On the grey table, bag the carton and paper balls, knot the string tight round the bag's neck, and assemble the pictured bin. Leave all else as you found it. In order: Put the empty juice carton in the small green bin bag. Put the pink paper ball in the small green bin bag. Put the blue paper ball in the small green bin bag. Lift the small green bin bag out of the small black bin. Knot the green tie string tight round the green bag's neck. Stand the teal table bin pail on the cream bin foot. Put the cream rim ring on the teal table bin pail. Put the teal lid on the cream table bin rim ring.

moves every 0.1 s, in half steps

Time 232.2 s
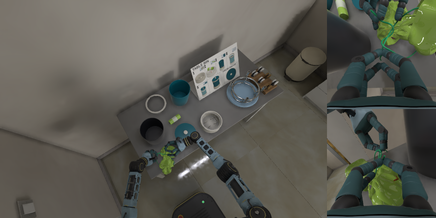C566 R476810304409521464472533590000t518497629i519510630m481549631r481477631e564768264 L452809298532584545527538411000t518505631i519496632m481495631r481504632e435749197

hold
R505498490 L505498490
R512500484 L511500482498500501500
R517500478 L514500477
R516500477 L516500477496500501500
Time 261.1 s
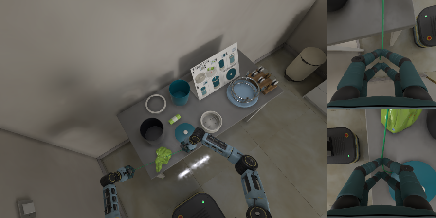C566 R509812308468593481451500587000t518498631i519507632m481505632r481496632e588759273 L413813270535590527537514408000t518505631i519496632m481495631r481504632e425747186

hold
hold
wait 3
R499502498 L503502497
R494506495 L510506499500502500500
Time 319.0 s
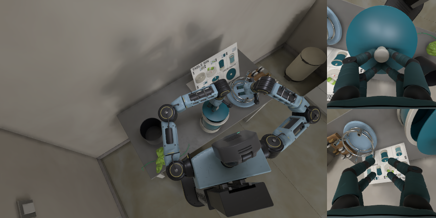C566 R596738380491591541402500478026t519479631i519521631m481521631r481479631e662726333 L555752362499600499432498426017t519517630i519483630m481495630r481506630e485711333

hold
hold
hold
L496518495501500498500
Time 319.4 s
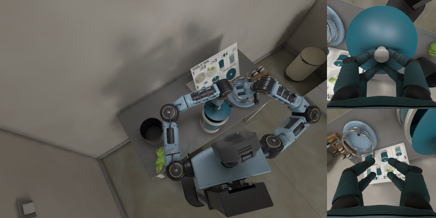C566 R596738380491591541402500478026t519479631i519521631m481521631r481479631e662726333 L556753363499600500432500426017t519517630i519483630m481495630r481506630e487711333

L495538491501500496500
L493550492
L494548495
L497532497
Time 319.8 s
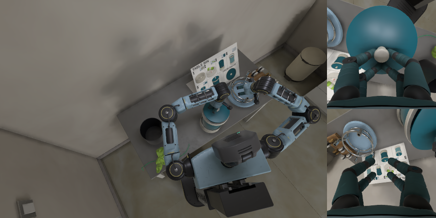C566 R596738380491591541402500478026t519479631i519521631m481521631r481479631e662726333 L555760362501600500432501426017t519517630i519483630m481495630r481506630e484715334

hold
hold
L499500496
hold
hold
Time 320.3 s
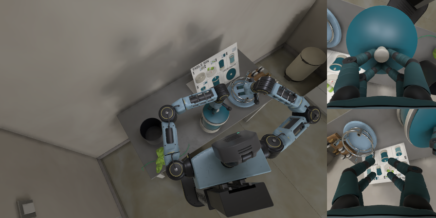C566 R596738380491591541402500478026t519479631i519521631m481521631r481479631e663726333 L555762362501600500432501426017t519517630i519483630m481495630r481506630e484716334

hold
L499500498
L499504498
L499510498
L499512496
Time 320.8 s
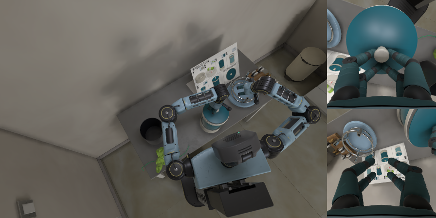C566 R596738380491591541402500478026t519479631i519521631m481521631r481479631e663726333 L556764362501600500432501426017t519517630i519483630m481495630r481506630e484716334

L499512496
L497512497
L498512499
L498512499
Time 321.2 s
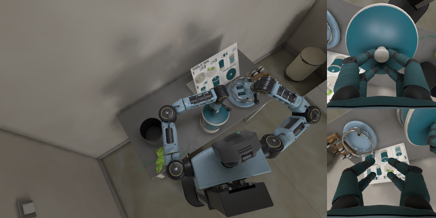C566 R596738380491591541402500478026t519479631i519521631m481521631r481479631e663726333 L556766362501600500432501426017t519517630i519483630m481495630r481506630e484717334

L499510498
L499498496
hold
L498498499
hold
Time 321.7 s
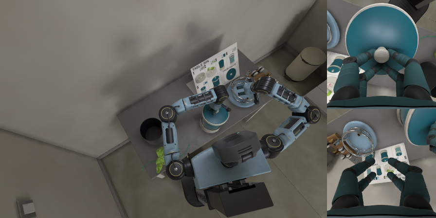C566 R596738380491591541402500478026t519479631i519521631m481521631r481479631e663726333 L556766362501600500432501426016t519516630i519484630m481495630r481506630e484718334

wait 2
Lt500491497i500515494m500514492r500486492
Lt500496499i500506498m500506497r500494497
Lt500501500i500499500m500499500r500501500
Lt500503500i500497500m500497500r500503500
Lt500505500i500496500m500496500r500505500
Lt500515500i500485500m500478500r500521500
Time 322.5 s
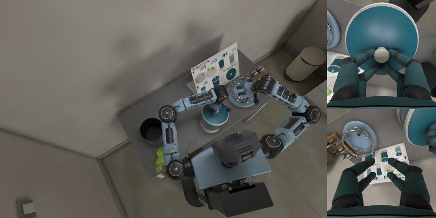C566 R596738380491591541402500478026t519479631i519521631m481521631r481479631e663726333 L556766362501600500432501426023t519520630i519480630m481492630r481509630e484718334

Lt500513501i500487501m500478501r500521501
Lt500507501i500492501
Lr500509500
hold
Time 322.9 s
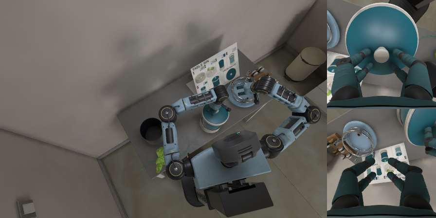C566 R596738380491591541402500478026t519479631i519521631m481521631r481479631e663726333 L556766362501600500432501426046t519531631i519469631m481471631r481528631e484718334

Lm500498500
hold
hold
L493460496501502502500
L480426496502504501500
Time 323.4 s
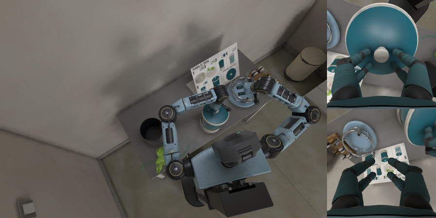C566 R596738380491591541402500478026t519479631i519521631m481521631r481479631e663726333 L555765362501600500432501427045t519531631i519469631m481470631r481531631e484717334

L445422491507510504500
L410444485511518507500
L384464482513522509500
L372472482515524510500e395482462
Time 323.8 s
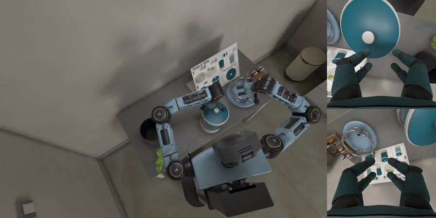C566 R596738380491591541402500478026t519479631i519521631m481521631r481479631e663726333 L543754360498600506426503433045t519531631i519469631m481470631r481531631e473713331

L369474480515524510500
L371474480514524511500
L371474480514524511500
L371474480514524513500
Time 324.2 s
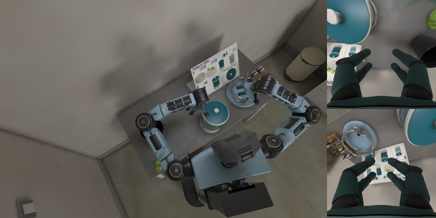C566 R596738380491591541402500478026t519479631i519521631m481521631r481479631e663726333 L520749357495599516417505445045t519531631i519469631m481470631r481531631e454711321

L369474480514524513500
L369476480514524513500
L371476480515524510500
L371476480515522510500e423510389
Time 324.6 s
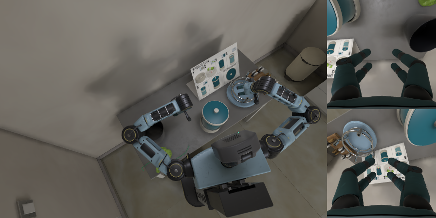C566 R596738380491591541402500478026t519479631i519521631m481521631r481479631e663726333 L498744354492596526409504458045t519531631i519469631m481470631r481531631e437713306

L371476480516522512500
L371476480514524513500
L372476482514524513500
L378476482514522511500
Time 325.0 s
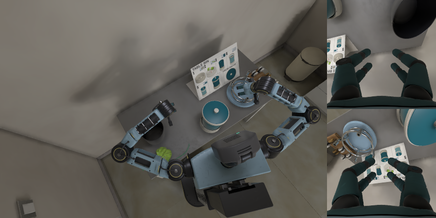C566 R596738380491591541402500478026t519479631i519521631m481521631r481479631e663726333 L476740351491593537404502472045t519531631i519469631m481470631r481531631e427716284

L414482486511514507500
L456492492
L487498498501502504500
hold
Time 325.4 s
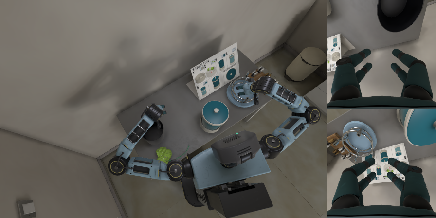C566 R596738380491591541402500478026t519479631i519521631m481521631r481479631e663726333 L465738350491591541402500478045t519531631i519469631m481470631r481531631e424718273

hold
L501498498
hold
hold
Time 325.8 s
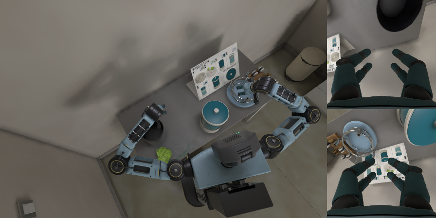C566 R596738380491591541402500478026t519479631i519521631m481521631r481479631e663726333 L465738350490591541402499478045t519531631i519469631m481470631r481531631e424718274

hold
hold
hold
hold
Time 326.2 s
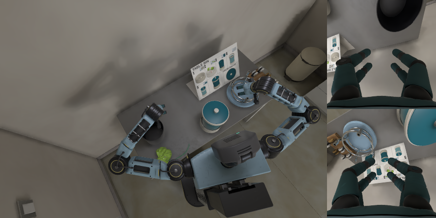C566 R596738380491591541402500478026t519479631i519521631m481521631r481479631e663726333 L465738350490591541402499478045t519531631i519469631m481470631r481531631e424718274

hold
hold
hold
hold
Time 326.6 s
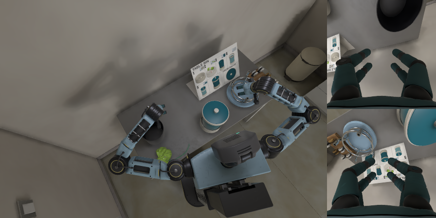C566 R596738380491591541402500478026t519479631i519521631m481521631r481479631e663726333 L465738350490591541402499478045t519531631i519469631m481470631r481531631e424718274

done
